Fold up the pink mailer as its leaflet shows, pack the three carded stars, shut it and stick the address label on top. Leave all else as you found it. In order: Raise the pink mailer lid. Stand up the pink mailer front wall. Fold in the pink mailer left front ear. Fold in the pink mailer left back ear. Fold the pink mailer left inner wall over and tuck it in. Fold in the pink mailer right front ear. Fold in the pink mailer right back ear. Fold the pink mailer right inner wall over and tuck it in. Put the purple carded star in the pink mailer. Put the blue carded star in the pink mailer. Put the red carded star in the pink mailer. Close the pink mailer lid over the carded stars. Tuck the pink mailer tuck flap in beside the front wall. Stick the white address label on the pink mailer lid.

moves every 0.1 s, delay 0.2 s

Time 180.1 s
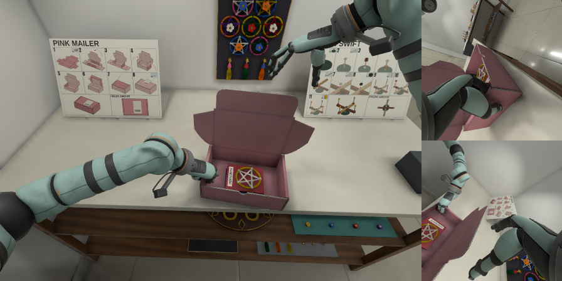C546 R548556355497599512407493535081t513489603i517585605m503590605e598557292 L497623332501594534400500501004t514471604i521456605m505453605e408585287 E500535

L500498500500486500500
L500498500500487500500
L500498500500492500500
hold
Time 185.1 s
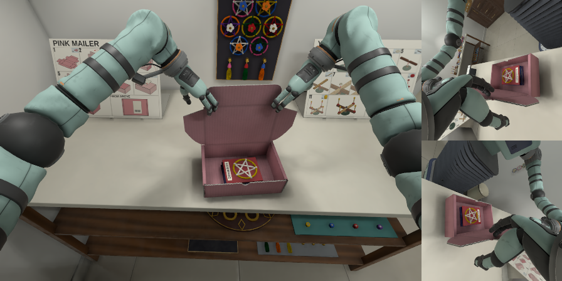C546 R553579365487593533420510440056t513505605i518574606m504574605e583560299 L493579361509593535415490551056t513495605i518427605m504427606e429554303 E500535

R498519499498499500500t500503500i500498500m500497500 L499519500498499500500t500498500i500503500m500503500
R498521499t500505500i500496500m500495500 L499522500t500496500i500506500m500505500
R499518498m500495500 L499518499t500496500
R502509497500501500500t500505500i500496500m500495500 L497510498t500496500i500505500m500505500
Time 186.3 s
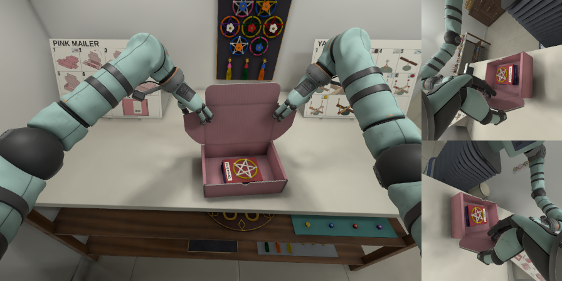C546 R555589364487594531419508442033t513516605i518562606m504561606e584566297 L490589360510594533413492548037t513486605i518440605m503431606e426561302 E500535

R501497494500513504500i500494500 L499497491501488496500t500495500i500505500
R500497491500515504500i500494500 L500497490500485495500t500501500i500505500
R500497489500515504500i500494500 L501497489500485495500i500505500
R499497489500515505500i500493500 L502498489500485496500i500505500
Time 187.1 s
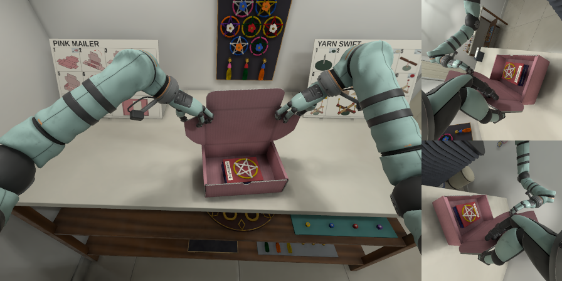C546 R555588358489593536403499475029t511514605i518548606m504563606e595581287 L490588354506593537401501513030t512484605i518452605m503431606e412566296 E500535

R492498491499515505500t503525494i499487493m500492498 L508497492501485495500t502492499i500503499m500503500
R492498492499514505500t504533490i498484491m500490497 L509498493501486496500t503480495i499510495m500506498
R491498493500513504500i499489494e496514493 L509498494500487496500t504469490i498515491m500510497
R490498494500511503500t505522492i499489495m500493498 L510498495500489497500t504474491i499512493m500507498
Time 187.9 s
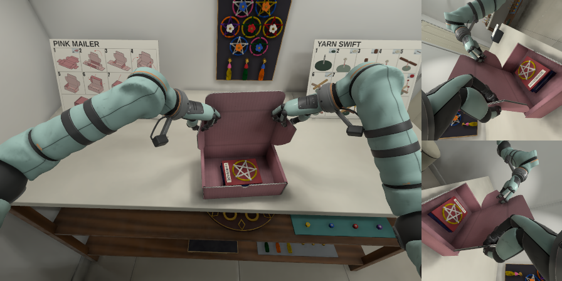C546 R549588352493592539402487513001t509528603i517534602m504549602e596591279 L497588349502592539404513475007t512472602i517463602m504443603e411568295 E500535

Rt508527489 Lt503476490i498518490m500505499
R498498498i498486491 L501499498501500501500t503475489i497519488m500505499
R494498497501501500500m500496499 L503499497501499500500t504474489i497518489
R491499495502502500500 L506499497502498499500
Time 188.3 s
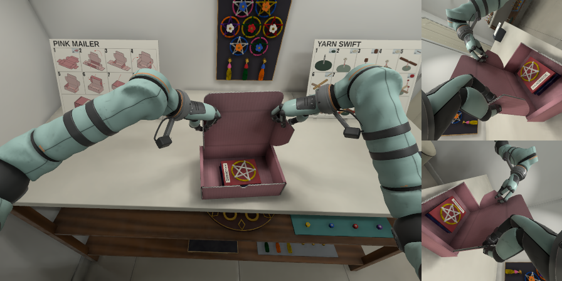C546 R549588352493592539402487514000t509528603i517534602m504548602e596591279 L497588349502592539404513474004t512472603i517464603m504448603e411569295 E500535

R489499494502502500500 L508499497502498499500t504473488
R489499494502502501500 L508499497502498500500
R492498496 L506498497
R496498498500500500500 L503498498
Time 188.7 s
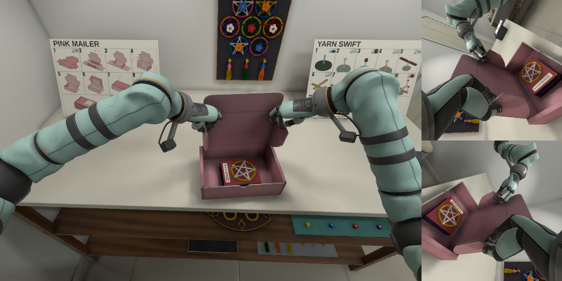C546 R546588351494591541403486517000t511527604i517535603m504544601e595594278 L499588349502591541405515471003t513473604i517464603m504450602e412570296 E500535

Rt505527488i497482489
hold
R498500497 L501500497
R498504489500498499500 L501504489500502500500
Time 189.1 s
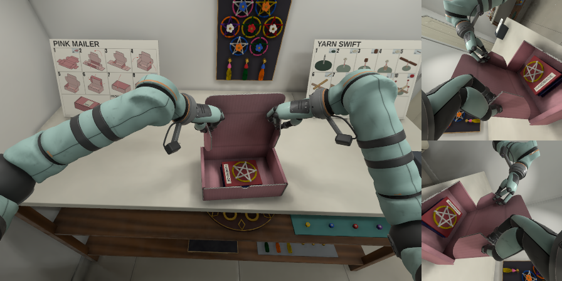C546 R545588351494591542403485518000t512527604i517536603m504544601e595594278 L500588348501591542406515470004t513473604i517464603m504450602e413570296 E500535

R498509481500497499500 L502508481500503501500
R499512478501496499500 L502512478501503501500
R500515478503496499500e500518481 L502515478503503501500
R500517480508496499500 L501517480508504503500
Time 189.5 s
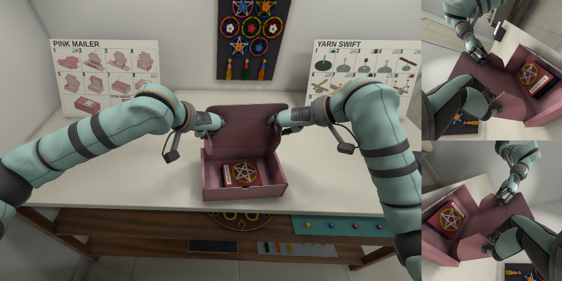C546 R545592344494590543402486516000t512527604i517537604m504544601e597598273 L500592342502590543405515473003t513473604i517464603m504450602e410573294 E500535

R499518482513495499500 L500518483513505504500
R501519485515494498500 L500518485514506504500
R502519488514493497500 L499519487514506504500
R502519490514493495500 L498519489514506505500
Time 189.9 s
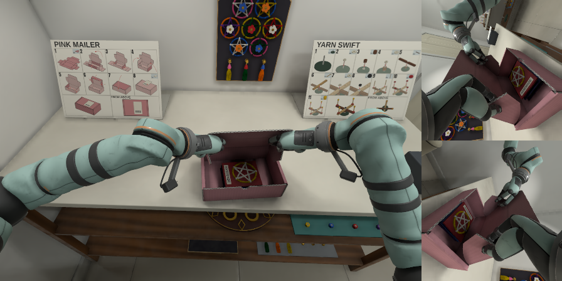C546 R546598338492581558401485507000t511527604i517537604m504544601e595609261 L500598335502581559403515482003t511473604i517464603m504451602e407581290 E500535

R502520491514493495500e486521473 L497520490513507506500
R503520492514493495500e485519473 L496520491513507507500
R503518493513493495500e487514475 L496518493512507506500t503480493i497514492
R501512496507495497500 L497511496508504504500t501493498i499505497
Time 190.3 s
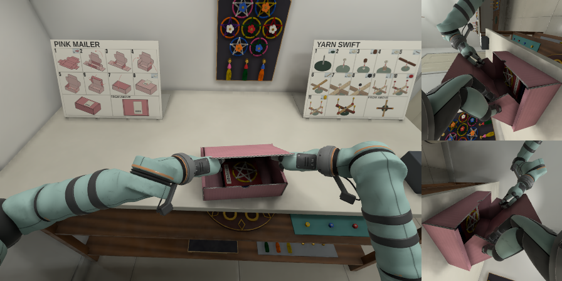C546 R548606334491566574400492495000t511528604i517537604m504544601e590618248 L499606331502567575401509494003t511472603i517463604m504451602e404588283 E500535

Rt505525489i496480487 Lt500502500i500501500
L499502500t500503500i499501500m500498500
Lt500504500i500501500m500497500
Lt501503500i499500500m500496500
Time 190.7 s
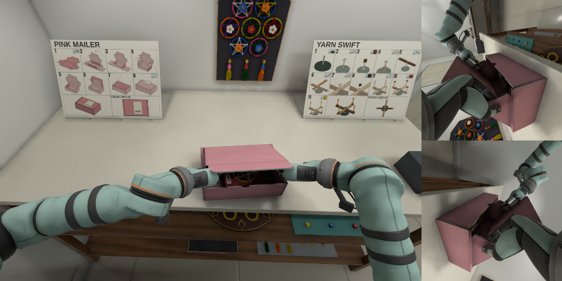C546 R548608333489561579401495491000t511529603i518538604m504544601e588620244 L498609330503561579400507498005t511473603i518460605m504450602e403591281 E500535

Lt501506500i500494500m500493501
R499501500499499499500 Lt501507501i500483499m500490502
Lt501504501i500478499m500492503
Li500483500
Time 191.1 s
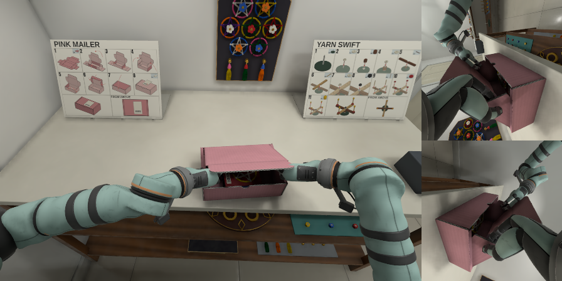C546 R548608333489561579401495491000t511529603i518537604m504544601e588620243 L498609330503561579400506498013t512477603i517458605m504445602e403591281 E500535

Li500493501m500500502
L501498497i500500501m500502500
L502497494m500503500
L500493486
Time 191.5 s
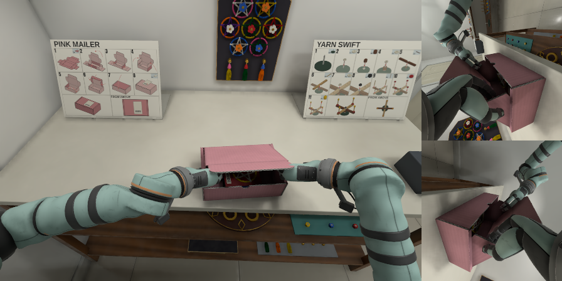C546 R548608333489561579401495491000t511529603i518537604m504544601e588620243 L499609330503561579400506498028t512480604i517440605m504439605e403591281 E500535

L496489478499500500500
L488488479496498500500
L480488485491495499500
L474489493487493499500
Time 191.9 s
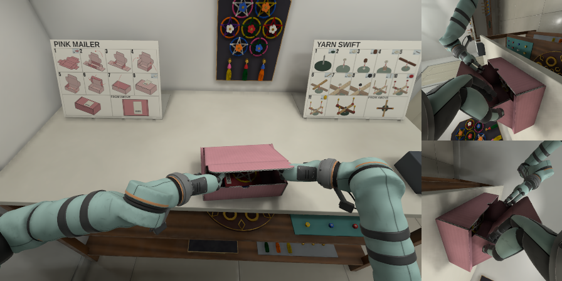C546 R548608333489561579401495491000t511529603i518537604m504544601e588620243 L496605322502563577400506497026t512480604i517441605m504441605e401591279 E500535

Rt506524490i496479486 L473488502485492499500
L483483518483492500500
L496478533483493501500
L510478538485493501500
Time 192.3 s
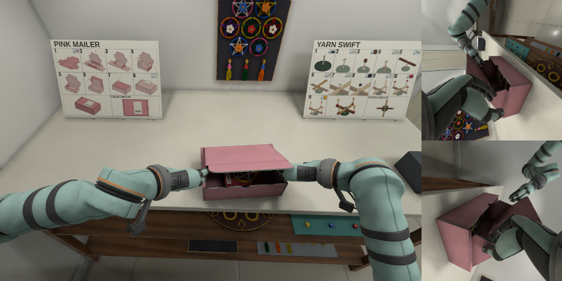C546 R548608333489561579401495491000t511528604i518537604m504544601e588620244 L487602322496577564401506486026t512480604i517441605m504441605e396584279 E500535

L520483534488494501500
L527496519493497501500
Rt504518493i497483490 L527508505
Rt501506498i499494497 L517508499
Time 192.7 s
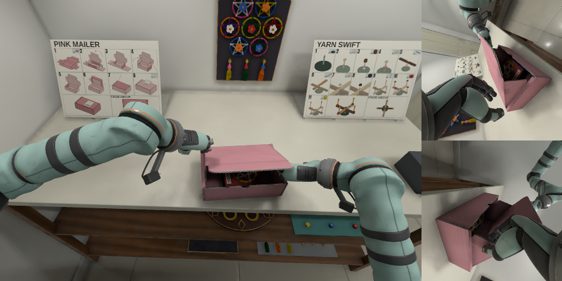C546 R548608332489561579401495491000t511529604i518537604m504544601e588620243 L494595337489589545403500476026t512480604i517441605m504441605e407571293 E500535

Rt500499500i500501500
Rt500499500i500501500m500502500
Rt501498500i500502500m500503500
R500500500t501498500i500502500m500504500
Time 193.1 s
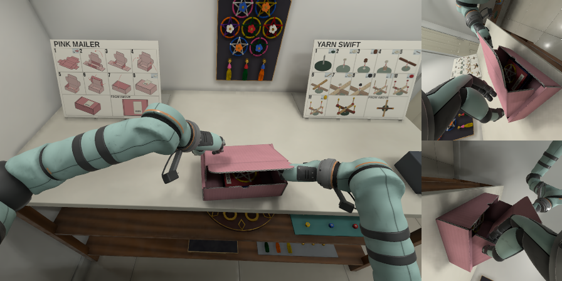C546 R548609332489561578401495490003t511526604i518539604m504544601e588620243 L498597337489589545403500476026t512480604i517441605m504441605e411573295 E500535

Rt501495500i500508500m500507501
R500499499500500500500t501492501i500517501m500512503
Rt501494501i500517501
Rt501498501
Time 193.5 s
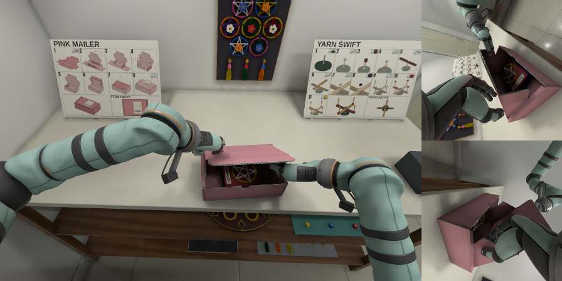C546 R548609332489562578401495490010t511523604i518543604m504549602e588620243 L498597336489589545403500476026t512480604i517441605m504441605e411573294 E500535

Rm499503501 Li501501500
hold
R499498499
R498498497m500500501
R498497494
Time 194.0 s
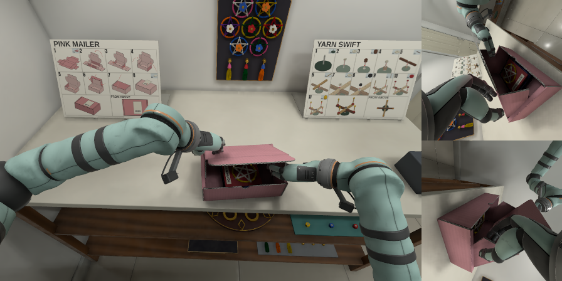C546 R548609332489562578401495490026t512520605i518558605m503558605e588620243 L498597336489589545403500476026t512480604i518441605m504441605e411573294 E500535

R500494487
R503491482
R506490481499500500500
R510490483497501500500
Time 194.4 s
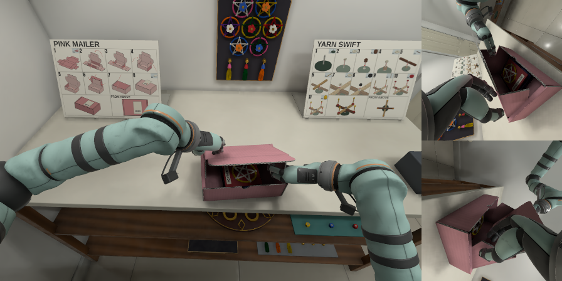C546 R548607329489562578401495490026t512520605i518558605m503558605e590620240 L498597336489589545403500476026t512480604i518441605m504441605e411573294 E500535

R517491490493504500500e516492501
R523492497490506500500 L500500498
R526492501488507500500 L500508493
R525492501488507500500 L500516488
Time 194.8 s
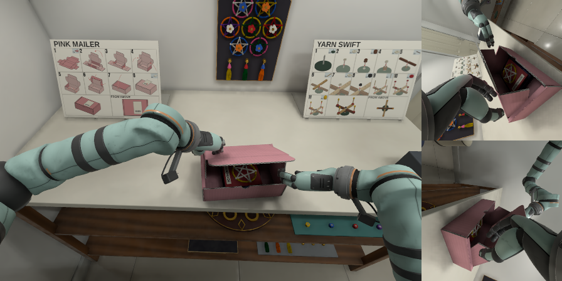C546 R554604323492567573400495495026t512520605i518558605m503558606e598616239 L498597336489589545403500476026t512480604i518441605m504441605e411573295 E500535

R515494500493505500500 L500520487
L500521488
R500498499500500500500 L499521490
L499518493
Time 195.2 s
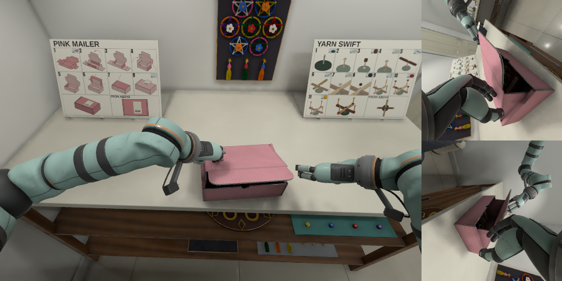C546 R563602323498577564400494504026t512520605i518558605m503558606e606610241 L498605332489588545403500476026t512480604i518442605m504441605e410579292 E500535

R499499499 L500511495i499500500
hold
hold
hold
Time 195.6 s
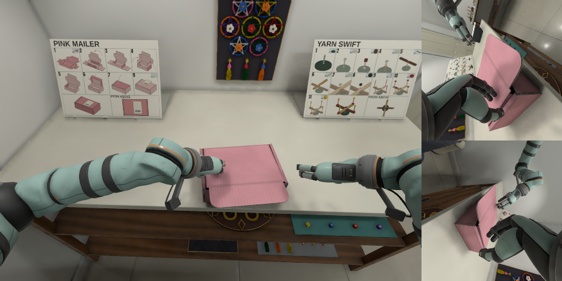C546 R563602323498577564400494504026t512520605i518558605m503558606e606610241 L498611330489588545403500476026t512480604i517442605m504441605e410582290 E500535

Li501499500
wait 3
Li501499501
L499496501
L499480507
L498462515
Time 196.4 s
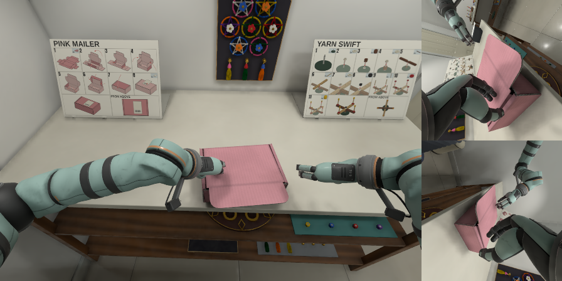C546 R563602323498577564400494504026t512520605i518558605m503558606e606610241 L498611330489589545403500476026t512480604i518441606m504441605e410582290 E500535

L494459523
L489463526t500503500i499498499m500497500
L479468513t500508500i499492499m500492500
L470473495t500509500m500491500
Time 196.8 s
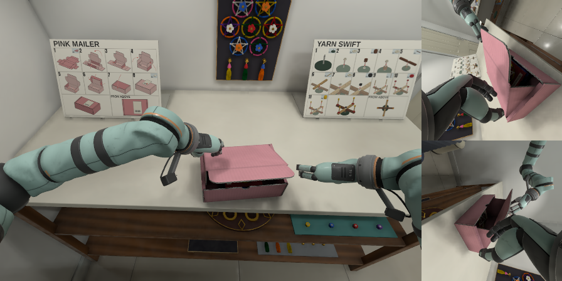C546 R563602323498577564400494504026t512520605i518558605m503558606e606610241 L497597338489589545403500476026t512480604i518441606m504441605e410573294 E500535

L465477480
L467482473
L480490481
hold
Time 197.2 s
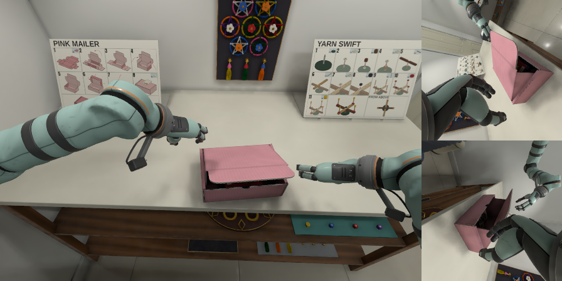C546 R563602323498577564400494504026t512520605i518558605m503558606e606610241 L482585333489588546403500476043t512489604i517433605m504432605e397563289 E500535

hold
hold
hold
hold
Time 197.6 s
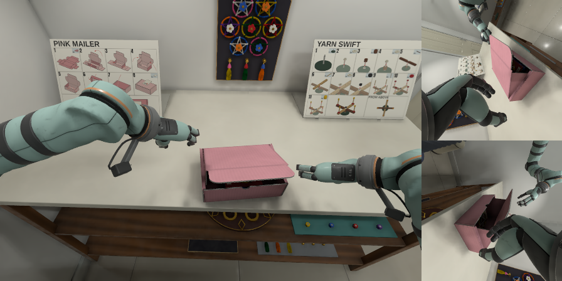C546 R563602323498577564400494504026t512520605i518558605m503558606e606610241 L481585332489589545403500476044t512489604i517433605m504432605e395562288 E500535

R504499513493497501500t500495500i500505501m500505500 L505497495499495495500t501494500i500505500m500505500
R509500528486493503500t500490500i500511501m500511500e510477539 L511495493498489489500
R511499533484492504500t500485500i500515500m500516500e507473544 L514495494498487488500m500505500
R510499533484493503500t500482500i500518500m500518500e503471544 L514495493498487488500t500498500i500501500m500501500
